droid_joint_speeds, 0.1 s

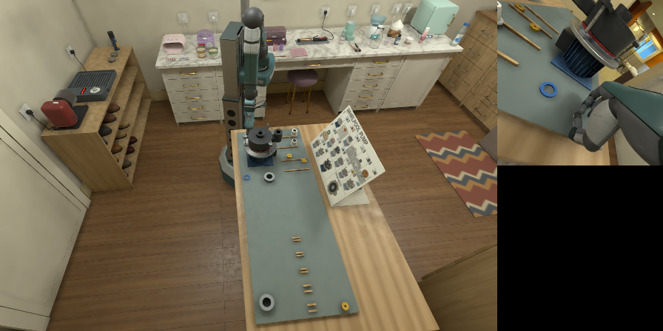R joints 87 36 138 -31 0, 98 -416 901, 0 0 -100, 6 -100 0, 4, tips 17 33 106, 18 60 108, 7 43 68. Torso joints 720. Base. Camera 317 -1447 1921, -14 61 -78, 98 21 0

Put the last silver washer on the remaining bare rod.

[0.00, -0.58, 0.12, 0.46, 0.00, 0.99, 0.000, 0.000, 0.000, 0.000, 0.000, 0.000, 0.000, 0.000, 0.000, 0.000, 0.000, 0.000, 0.00]
